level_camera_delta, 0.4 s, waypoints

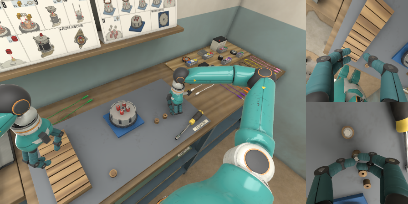R 163 661 565, 1 100 -1, 39 -1 -92, 2, tips 0 -12 129, 12 10 131, -12 6 129. L -271 507 232, 0 100 0, 39 0 92, 30, tips 0 24 145, 12 -23 147, -12 -23 147. Base. Camera 692, 7 73 68, 100 -9 0

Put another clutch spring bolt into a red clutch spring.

R500497500500500500498t500507497i500493497m500497499 L500500500500500500499t500500500i500501500
